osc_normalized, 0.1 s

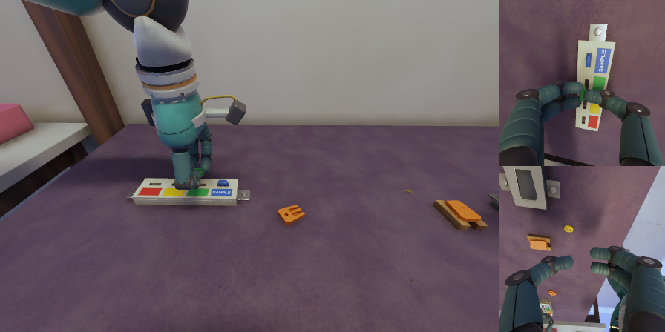R 291 -359 85, 1 21 -98, -99 -15 -4, 22, tips 0 -20 129, 12 19 131, -12 19 130. L 450 87 38, 17 0 -99, -98 2 -17, 1, tips 0 11 130, 12 -7 131, -12 -7 130. Base. Head 0 36. Camera 195 0 240, 81 0 -59, 0 -100 0

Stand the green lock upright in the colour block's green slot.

[-0.064, -0.130, -0.031, -0.050, 0.000, -0.016, 0.65, 0.000, 0.000, 0.000, 0.000, 0.000, 0.000, 0.000, 0.000, 0.000, 0.000, 0.000, 0.000, 0.000, 0.000, 0.000, 1.00, 0.000, 0.000, 0.000, 0.000, 0.000, 0.000, 0.000, 0.000, 0.000, 0.000, 0.000, 0.000, 0.000, 0.000]
